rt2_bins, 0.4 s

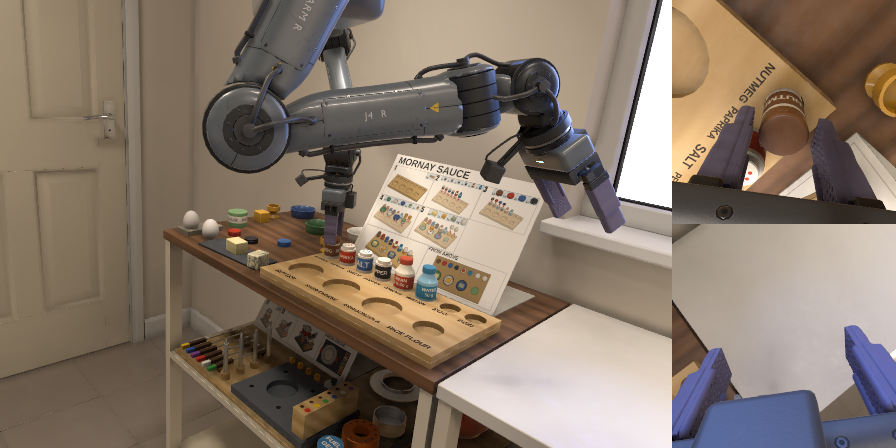R 373 -262 294, 61 -4 -79, 5 -100 9, 94. L 134 282 78, 0 0 -100, 45 89 0, 47. Base. Camera -137 -888 453, 22 94 -27, 98 -20 9

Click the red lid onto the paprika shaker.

0 128 128 128 128 128 128 0 127 128 140 128 128 128 128 128 128 128
